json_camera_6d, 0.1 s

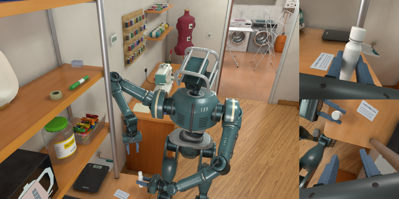R -101 310 1332, 3 91 41, -96 14 -26, 45. L -61 487 1332, -92 -9 39, 39 -39 84, 26. Camera 1151, 0 -88 -48
{"right": {"position": [-0.101, 0.310, 1.332], "rotation": [0.293, 0.387, -0.874, -0.956, 0.143, -0.257], "gripper": 0.045}, "left": {"position": [-0.061, 0.487, 1.332], "rotation": [-0.076, -0.918, -0.389, 0.387, -0.386, 0.837], "gripper": 0.026}}

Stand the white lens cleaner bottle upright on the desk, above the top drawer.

{"right": {"position": [-0.101, 0.310, 1.332], "rotation": [0.293, 0.386, -0.875, -0.956, 0.141, -0.258], "gripper": 0.045}, "left": {"position": [-0.056, 0.509, 1.334], "rotation": [-0.049, -0.885, -0.464, 0.363, -0.448, 0.817], "gripper": 0.023}}
